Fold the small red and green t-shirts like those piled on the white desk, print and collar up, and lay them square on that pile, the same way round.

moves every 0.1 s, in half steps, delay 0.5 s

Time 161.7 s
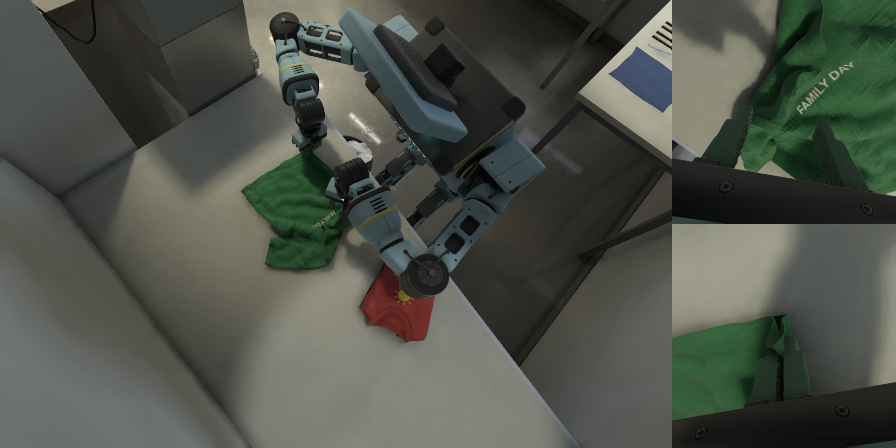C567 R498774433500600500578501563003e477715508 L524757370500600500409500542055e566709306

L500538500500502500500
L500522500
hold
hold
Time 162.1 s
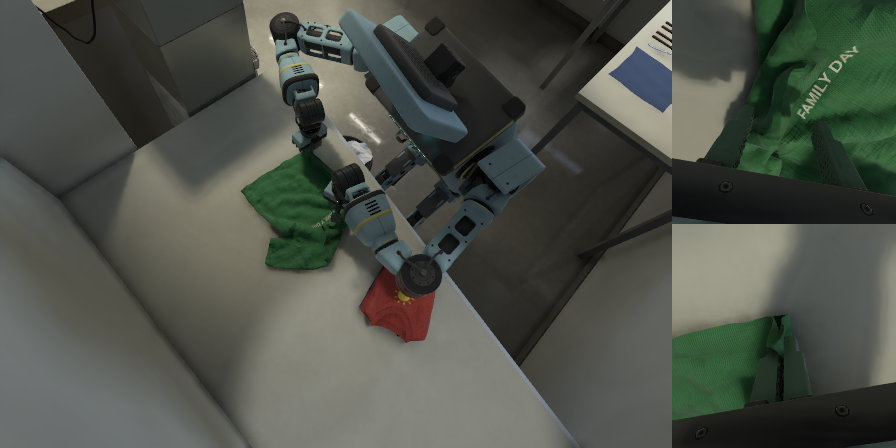C567 R498774433500600500578501563003e477715508 L523767371500600500415500553055e566715307

hold
hold
L500500500500500500482
hold
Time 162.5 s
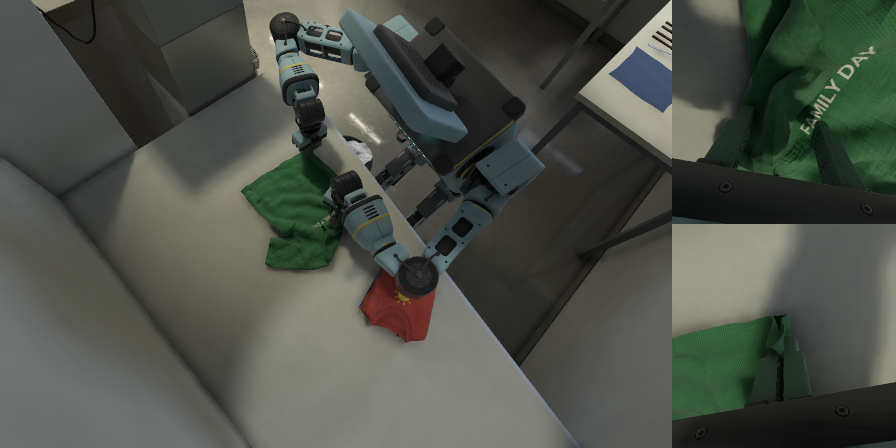C567 R498774433500600500578501563003e477715508 L523774371500600500416500554055e566718308

hold
hold
L498500501500500500463
hold
L500500500
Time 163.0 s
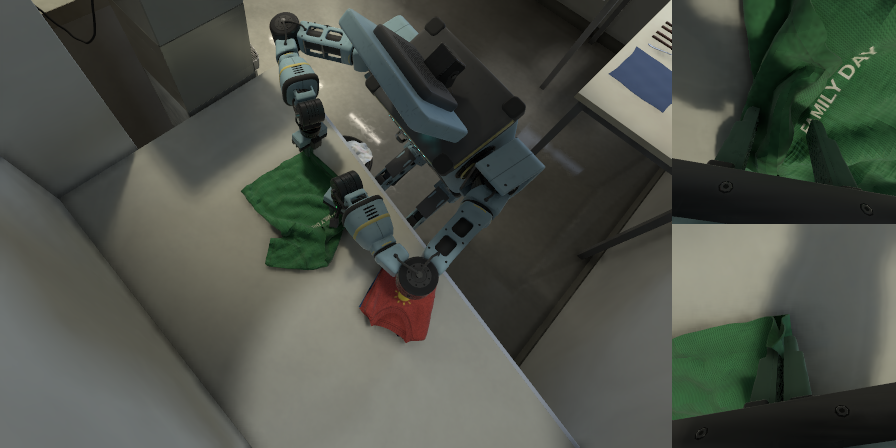C567 R498774433500600500578501563003e477715508 L523774371500600500416500554037e566718308

hold
hold
hold
hold
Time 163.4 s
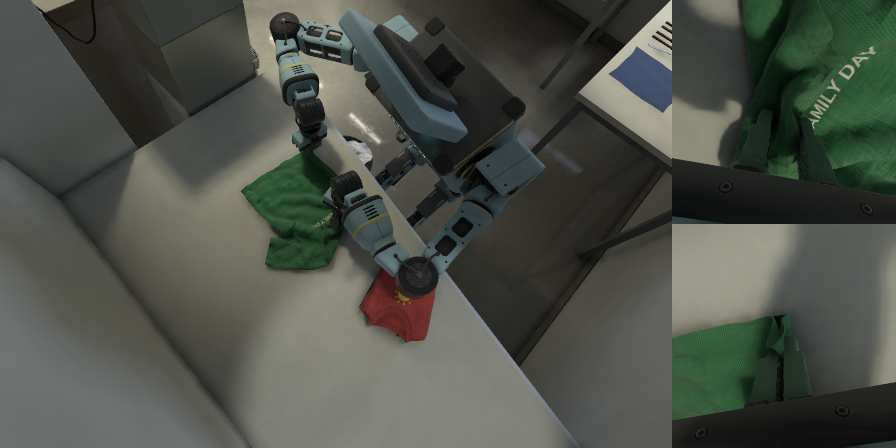C567 R498774433500600500578501563003e477715508 L523774371500600500416500554009e566718308

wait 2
L502490499
R499500503 L505478497
R497498504 L508470498500502500500
L508466498e500472496
R497498504 L510458498500502500500e502470495
R497498504 L512454497
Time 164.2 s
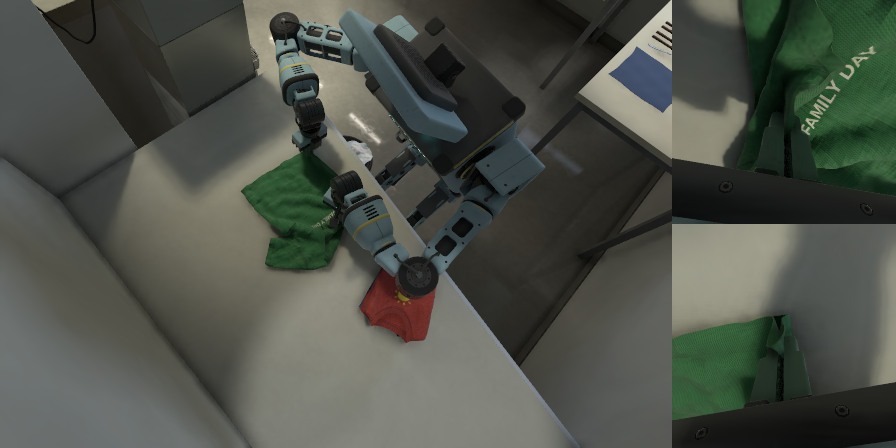C567 R498774433500600500578501563003e477715508 L523773371500600500416500554003e566718308

R497498504 L514454496499504498500
R495498504 L516456497
R494498505 L524462495500504500500
R494498507 L530470493500506500500
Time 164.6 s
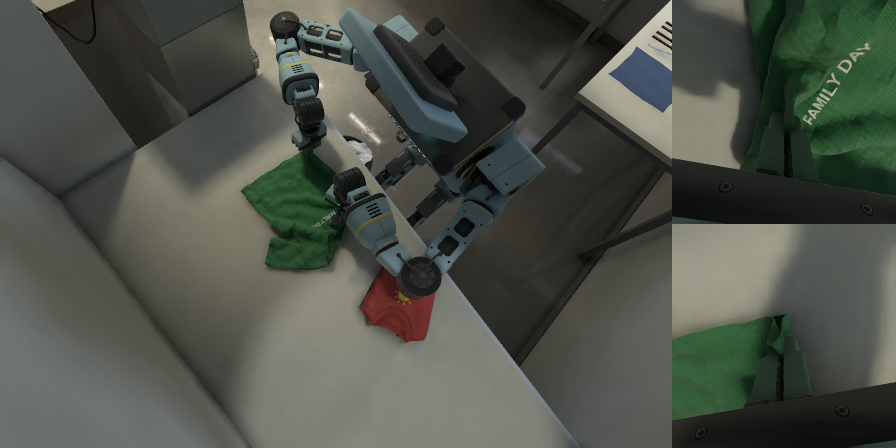C567 R498773434500600500578501563003e477715509 L525766371500600500417500555003e567713306

R493498508 L538478491500506500500
R491500509 L542486491500508500500
R491502509 L541500489499508498500
R491502509 L539512488499508498500
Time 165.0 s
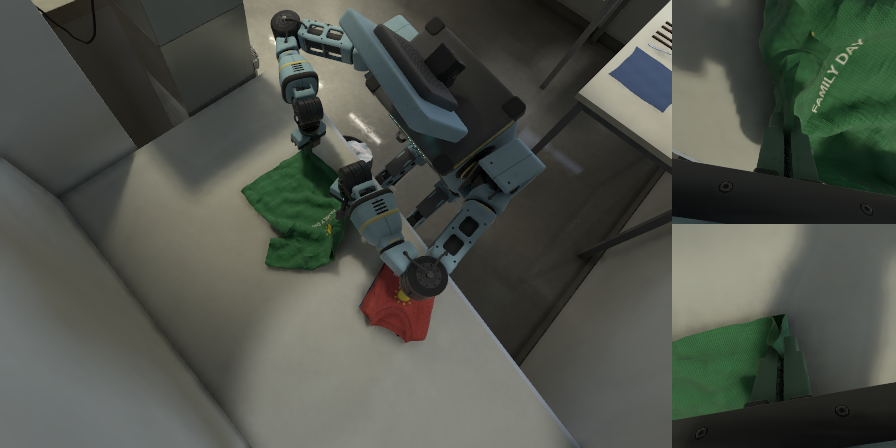C567 R497773435500600500578500563003e478714510 L528757370500600500418500557003e568708304

R491502509 L533522491500508500500
R493504508 L527530492500508500500
R493504508 L522532490499508498500
R493504508 L518532491499506498500
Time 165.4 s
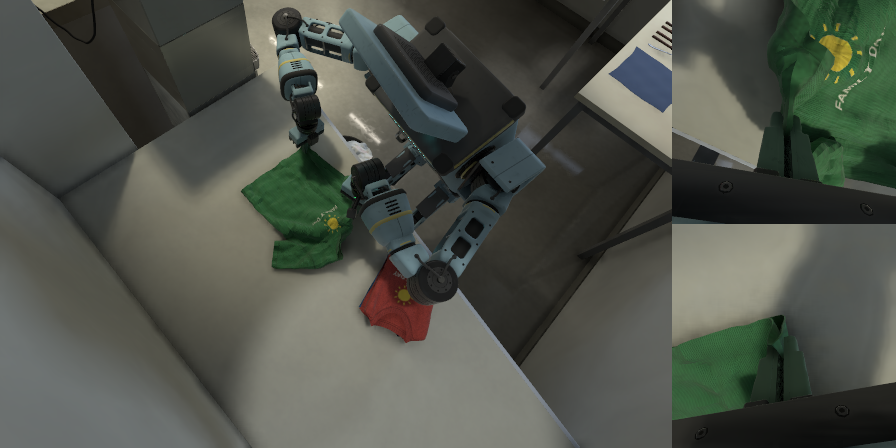C567 R495773436500600499578501563003e479714512 L537753368499600500421499561003e573707301

R494504507 L514528493e511508495
R494504505 L512522492499504498500
R495502504 L508512494
hold
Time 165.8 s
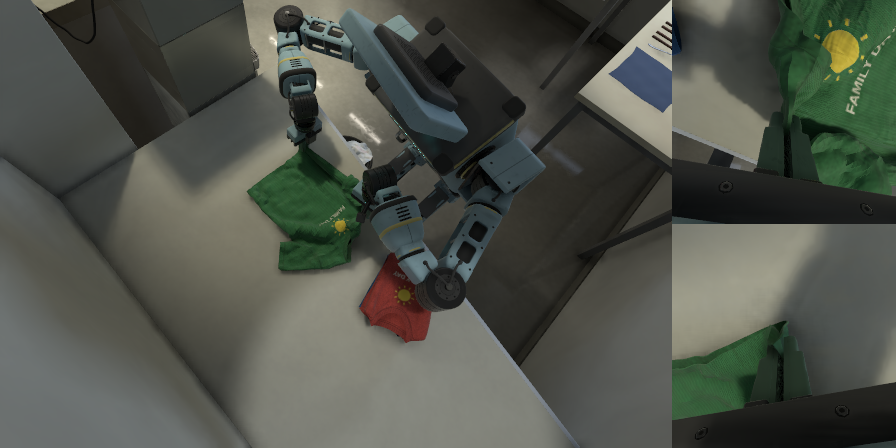C567 R494773438500600499578501563003e480714515 L543758367500600500425499566003e578711298

L501500497497500499500
R497500504503500501500
hold
hold
